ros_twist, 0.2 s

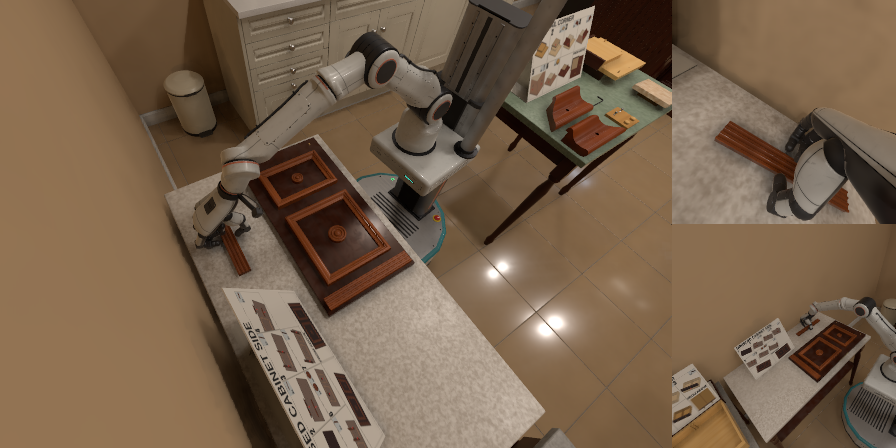R 823 -69 7, -13 3 -99, 97 -21 -13, 27, tips 24 33 155, 23 100 156, 9 62 105, -14 57 94, -30 55 85. Base. Camera 907 449 873, -38 -35 -86, -76 64 7

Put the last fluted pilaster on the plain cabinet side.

twist: {linear: {x: 0.001, y: -0.001, z: -0.010}, angular: {x: 0.00, y: 0.00, z: 0.00}}
gripper: {position: 0.027}
thumb: {thumb_x: 0.000, thumb_y: 0.000, thumb_z: 0.000}
index: {index_x: 0.000, index_y: 0.000, index_z: 0.000}
middle: {middle_x: 0.000, middle_y: 0.000, middle_z: 0.000}
ring: {ring_x: 0.000, ring_y: 0.000, ring_z: 0.000}
little: {little_x: 0.000, little_y: 0.000, little_z: 0.000}
cmd_vel: {linear: {x: 0.000, y: 0.000}, angular: {z: 0.00}}
